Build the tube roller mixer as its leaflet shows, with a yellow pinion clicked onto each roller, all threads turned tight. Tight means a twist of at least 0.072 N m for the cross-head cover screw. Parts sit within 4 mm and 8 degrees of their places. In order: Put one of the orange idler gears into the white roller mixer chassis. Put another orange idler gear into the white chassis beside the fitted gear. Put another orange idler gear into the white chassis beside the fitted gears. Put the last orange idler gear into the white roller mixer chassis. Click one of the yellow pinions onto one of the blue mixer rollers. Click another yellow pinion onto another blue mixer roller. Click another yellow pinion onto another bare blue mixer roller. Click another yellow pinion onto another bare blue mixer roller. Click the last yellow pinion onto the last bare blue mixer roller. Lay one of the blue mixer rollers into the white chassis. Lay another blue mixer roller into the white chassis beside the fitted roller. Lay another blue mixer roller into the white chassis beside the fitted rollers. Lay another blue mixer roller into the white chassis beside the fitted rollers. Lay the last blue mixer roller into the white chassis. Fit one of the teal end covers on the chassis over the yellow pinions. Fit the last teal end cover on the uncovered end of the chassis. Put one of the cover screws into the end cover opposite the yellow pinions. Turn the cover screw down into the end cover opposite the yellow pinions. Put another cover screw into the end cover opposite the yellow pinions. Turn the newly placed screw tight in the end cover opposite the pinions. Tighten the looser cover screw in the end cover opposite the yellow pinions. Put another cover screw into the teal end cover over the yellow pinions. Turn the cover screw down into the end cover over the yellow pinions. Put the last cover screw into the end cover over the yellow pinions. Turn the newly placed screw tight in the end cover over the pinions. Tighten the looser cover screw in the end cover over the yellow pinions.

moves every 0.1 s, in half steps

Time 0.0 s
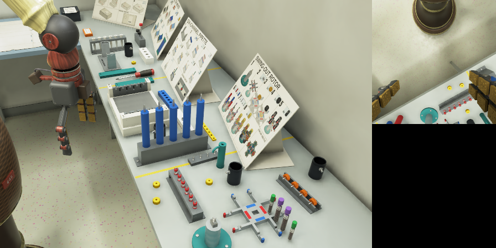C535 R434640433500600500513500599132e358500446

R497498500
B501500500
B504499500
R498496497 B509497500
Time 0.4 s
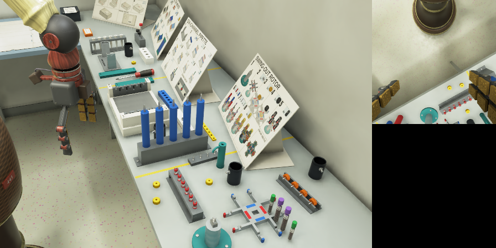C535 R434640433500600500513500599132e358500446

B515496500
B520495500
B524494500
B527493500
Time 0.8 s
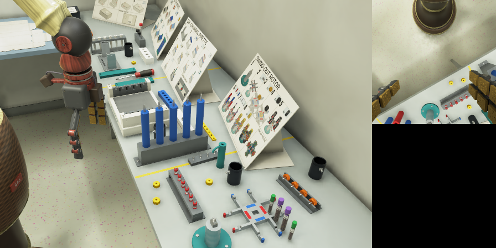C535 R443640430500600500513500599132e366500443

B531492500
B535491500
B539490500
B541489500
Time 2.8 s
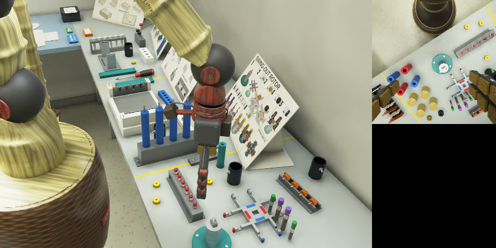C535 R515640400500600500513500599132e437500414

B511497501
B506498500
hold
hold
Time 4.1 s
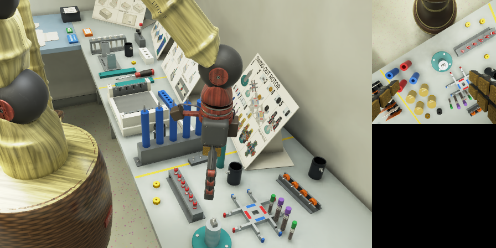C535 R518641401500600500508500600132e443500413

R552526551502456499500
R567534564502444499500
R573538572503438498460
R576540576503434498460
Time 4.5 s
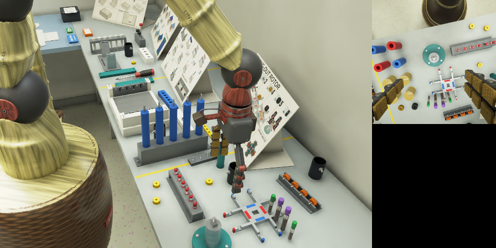C535 R531648413499600500473499596116e456506416

R576538576504434495460
R576538576504434495460
R576538576505434496460
R577540574503434498460
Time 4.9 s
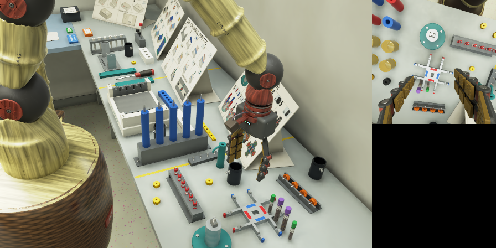C535 R547657428500600502433498574079e470514422

R578540576503434498460
R578540576502434496460
R577538574504434495463
R577538574505434496500
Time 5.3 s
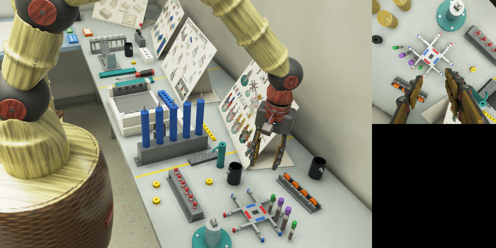C535 R563665444499600503407498537043e484526430

R577538574505434496500
R578538576505434496500
R577538574502434496500
R573544572502436496500
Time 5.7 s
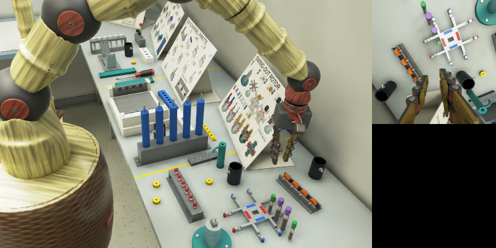C535 R578674459498600504400498492024e496541438

R568550566502440496500
R556560553505452496500
R542566538503464498500
R524568522503478498500
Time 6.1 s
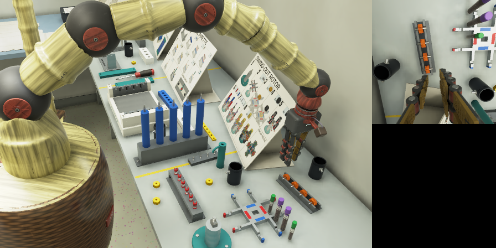C535 R590686471497600504409499459024e506559444

R510560510502488496500
R503542500
R499524498
R498510497
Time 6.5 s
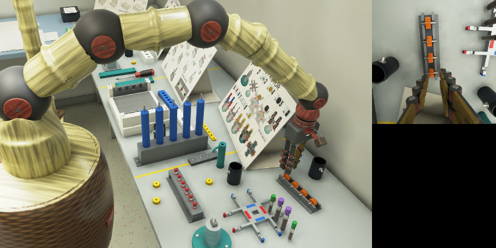C535 R592696472498600505411500454024e508567446

hold
hold
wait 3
R496492498
R495490496
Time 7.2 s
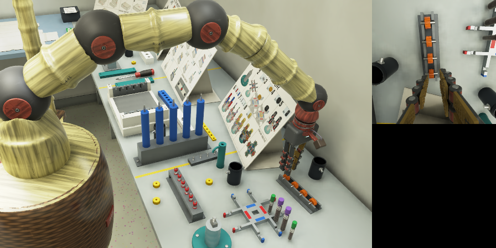C535 R592697472498600505411501454024e509567446

hold
hold
hold
hold
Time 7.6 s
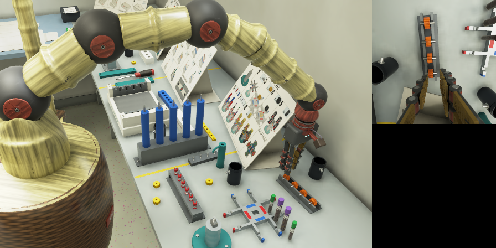C535 R592697472498600505411501454024e508567445

R501510504500498500500
R503526510
R501542512
R502546509500498500500
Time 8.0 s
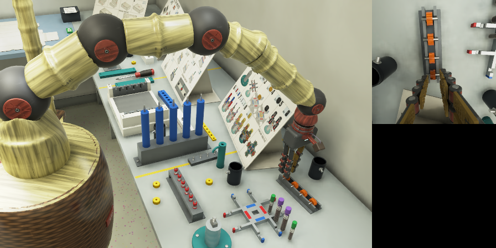C535 R593702474498600505412500453024e510572447

R498536504
R497522500
hold
hold
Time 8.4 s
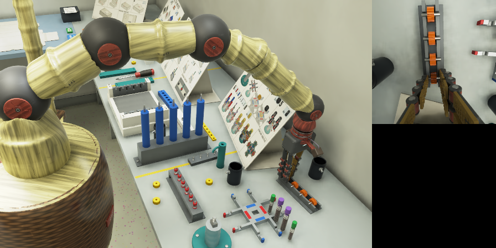C535 R593707474498600505412500453024e511576447

hold
R497498500500500500485
hold
hold
hold
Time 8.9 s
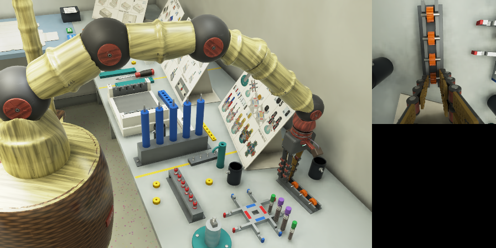C535 R593707474498600504412500453020e511577447

hold
R499496498
hold
R498496497502500499497
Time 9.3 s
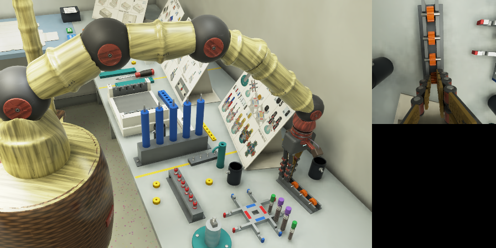C535 R593708474498600504412500453011e511577447

R496496498502500499497
R496496498500500500497
R496496498500500500497
R499496498500500500497
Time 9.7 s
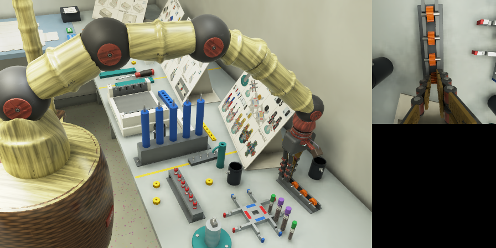C535 R593708474498600505412500453011e511576447

R499496498500500500497
R499496498500500500497
R496496498500500500497
hold
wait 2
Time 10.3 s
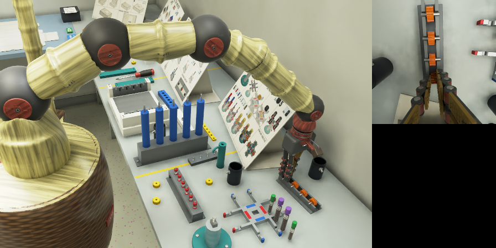C535 R593708474498600505412500453011e511577447

R497478500
R499458498
R499426498
R496408498
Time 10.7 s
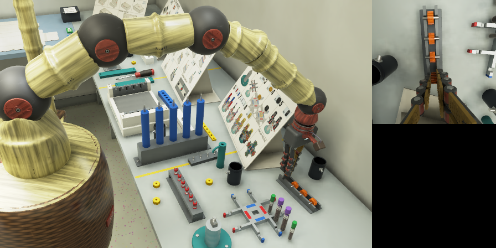C535 R593699474498600505412500453011e510571447

R497382500
R494368499500500500500
R484360502
R466366508
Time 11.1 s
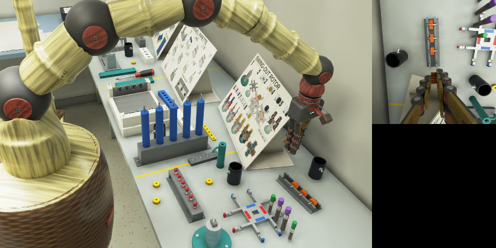C535 R591674475499600505412501453011e504555446

R436386519498500501500
R406410529497500500500
R386434539
R380450547496500501500
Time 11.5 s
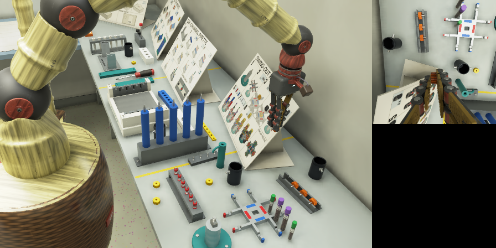C535 R573657481500600504412502453011e490535447

R389456562
R402458580496500501500
R426456594
R446458597
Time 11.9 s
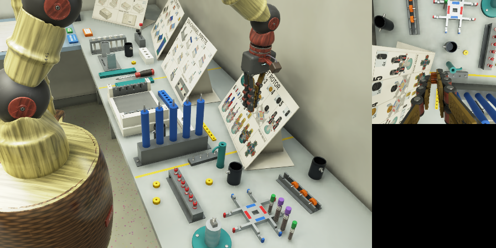C535 R556649498500600501412501453011e477525453

R469462587498500501500
R479470571
R487478548
R492484529
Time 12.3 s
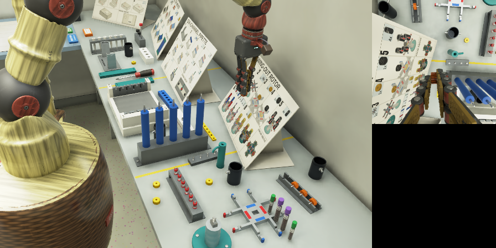C535 R552644511500600500412500453011e473524460

R493492510500500500500
hold
hold
hold
B500500503
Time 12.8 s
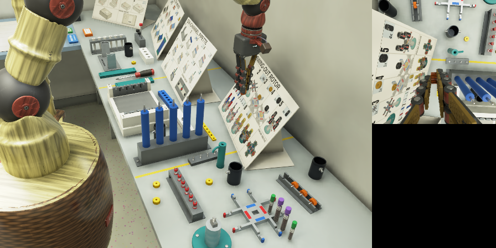C535 R552644512500600500412500453011e473525461

B500500514
B500500529
B500500545
B500500558
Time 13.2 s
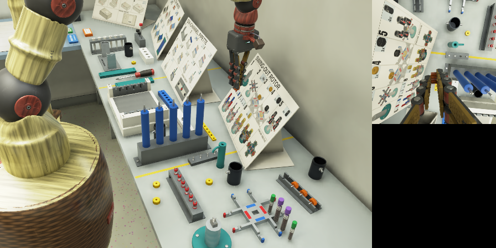C535 R545644522500600500415500447011e470525466

B500500569
B500500575
B500500578
B500500578
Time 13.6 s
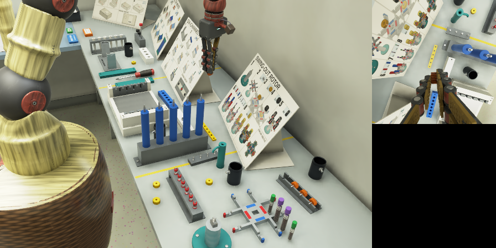C535 R522644549500600500428500431011e459525479

B500500574
B500500566
B500500554
B500500540
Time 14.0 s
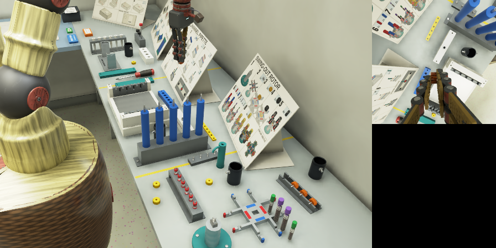C535 R495644569500600499442500419011e448525488

B500500524
hold
hold
hold
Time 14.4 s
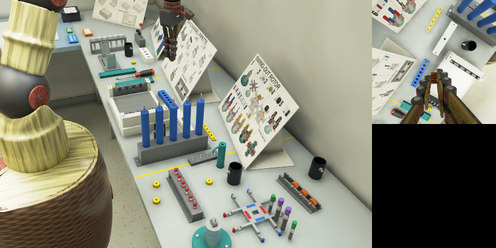C535 R489644573500600500445500416011e445525490

hold
hold
R484502502500494500500
R467512510500486500500
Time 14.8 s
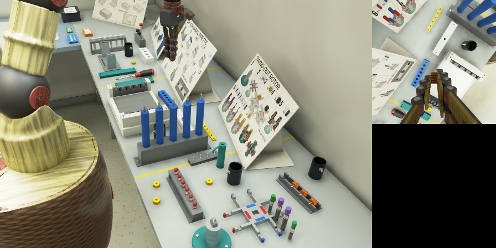C535 R489644573500600500446500416011e444525491

R437526523500474500500
R413538534500464500500
R394548543500456500500
R387552546502452499500
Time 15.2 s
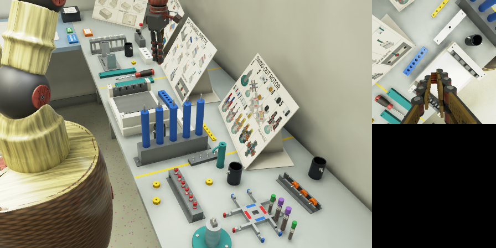C535 R473652580500600499466499406011e438528496

R384552546501450502500
R384552546501450502500
R385552548501452502500
R387554546503452500500
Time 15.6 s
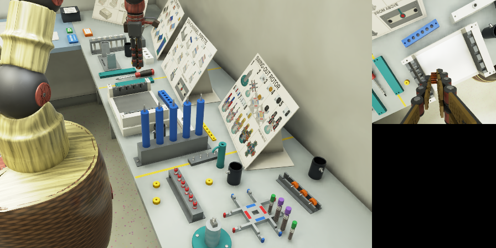C535 R450663590501600499500499400011e429535505

R399550539501454502500
R414548533501460502500
R438544525501466502500
R458542514503472500500
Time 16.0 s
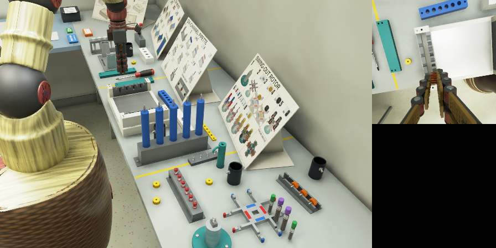C535 R433674598501600499528499404011e421543513

R479532506503482500500
R492520499501490502500
R499508498501496502500
R500500497
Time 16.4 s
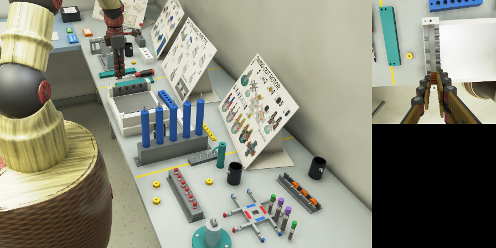C535 R430679599500600500537499407011e419547515

hold
hold
R495506496
R492520496
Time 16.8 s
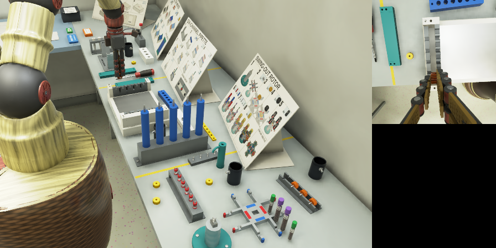C535 R430680599500600500537500407011e419547515

R489536496500498500500
R489540496
R494536495
R496528495
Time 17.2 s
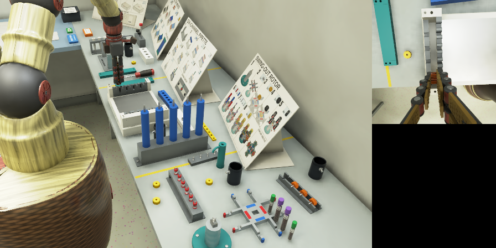C535 R428688599500600500538500407011e419551517

R500516497
R499512496500500500508
hold
hold
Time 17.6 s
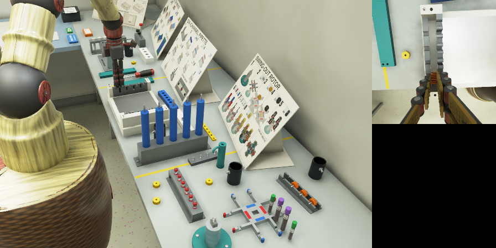C535 R428691599500600500538500407011e419554518

hold
R499496498
hold
hold
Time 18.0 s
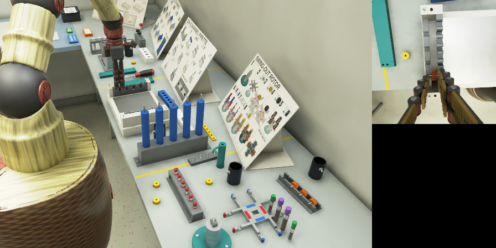C535 R428691599500600500538500407019e419554518

hold
hold
hold
R499480496
R501458494
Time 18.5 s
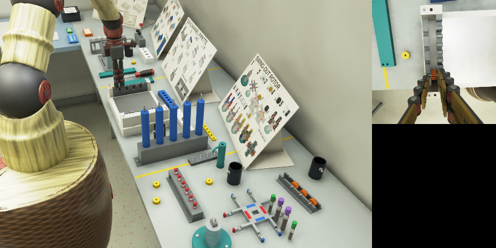C535 R428690599500600500538500407019e419553518

R510426490503502500500
R525410476500506500505
R553410454500514500500
R579424435500520500500
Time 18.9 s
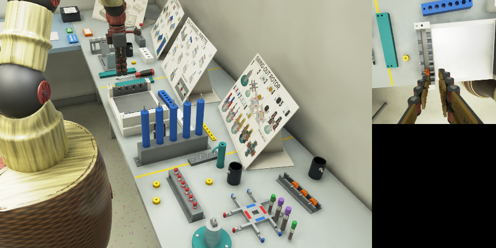C535 R435674593500600501532501405019e421541511

R594436423500524500500
R599440422498526501500
R598444420497526500500
R598446420497526500500
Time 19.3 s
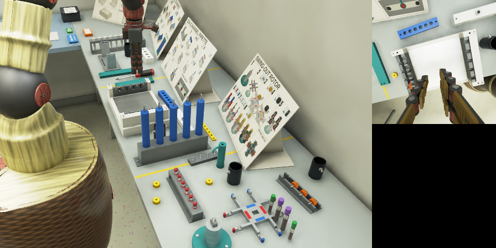C535 R455663578500600501515501401024e430529499

R598446420499524498500
R598444420499524498500
R599444419499526498500
R600444421497526500500
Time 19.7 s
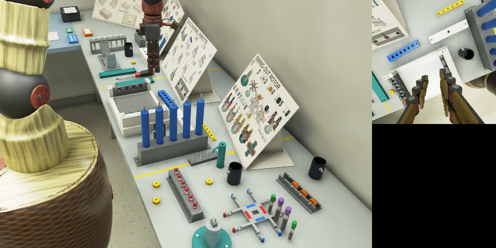C535 R475652562500600501497501400024e437520486

R602448419497526500500
R602452419499526498500
R602460417499526498500
R602464417499526498500
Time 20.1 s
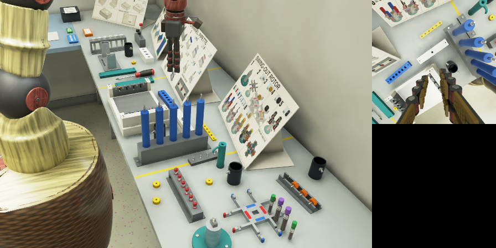C535 R495644546500600501480501402024e444515475

R604472415497526500500
R606476414499526498500
R607484413499526498500
R608488414499526498500
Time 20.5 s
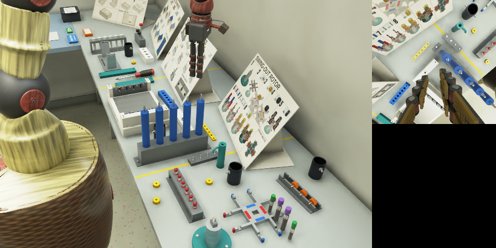C535 R516640529499600501462501407024e452514467

R607496416499526498500
R607504416499526498500
R606514414499526498500
R606518414499526498500
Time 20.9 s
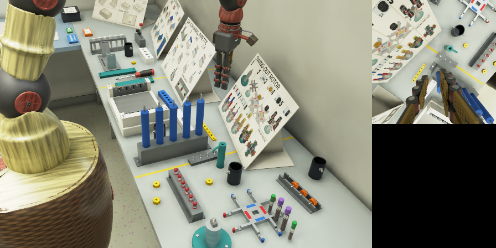C535 R537642513499600501446500416024e462517461

R604524415499526498500
R604528415499526498500
R604532418499526498500
R604532418499526498500
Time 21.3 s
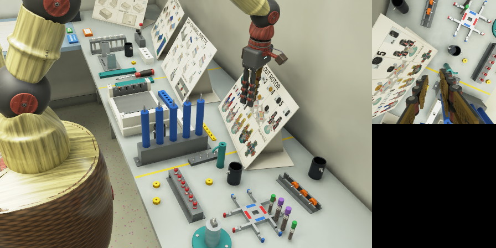C535 R558648496499600500432500426024e475524456

R602534417500526497500
R602534417500524497500
R602534417500524497500
R604536418499524498500
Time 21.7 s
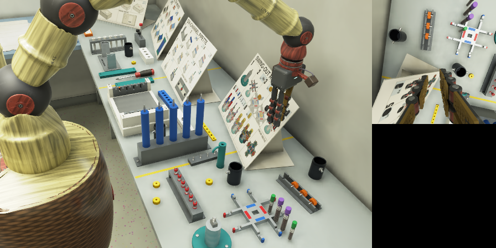C535 R579655480499600501421500439024e489534450

R599548422499524498500
R591564428498522497500
R570588444499518496500
R548608461500512497500
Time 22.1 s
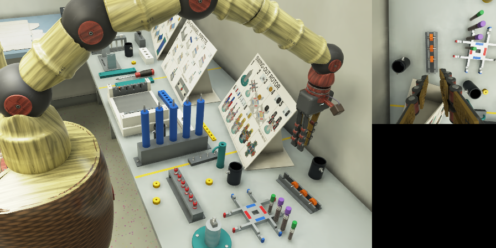C535 R596669467499600500413499451024e502550445

R521620481500506497500
R508616494
R497598502
R495578504
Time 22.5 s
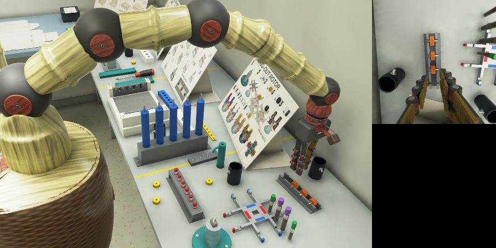C535 R598691465499600500412500452024e509566444

R497552502
R497532502
R498512501
hold
